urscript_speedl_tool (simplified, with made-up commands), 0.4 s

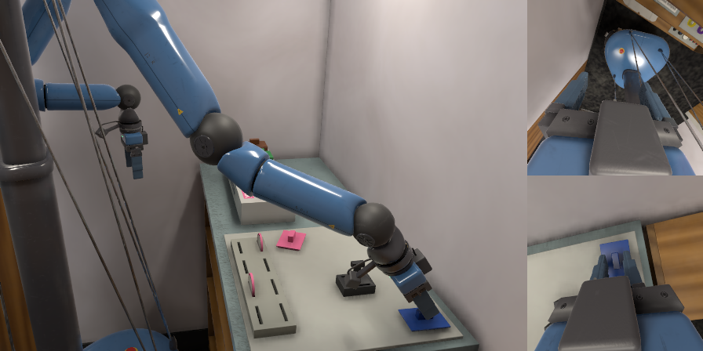R 322 567 710, 57 82 9, 16 0 -99, 30. L -387 552 1315, 0 100 0, 44 0 -90, 94. Base. Camera 617, 1 40 92, 100 -2 0

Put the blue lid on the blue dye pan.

right: speedl(in_tool([-0.017, 0.000, 0.024, 0.01, 0.00, -0.02]), a=5)
right: rq_move(255)
left: speedl(in_tool([0.000, 0.000, 0.000, 0.00, 0.00, 0.00]), a=5)
left: rq_move(0)
set_base([0.000, 0.000, 0.000])
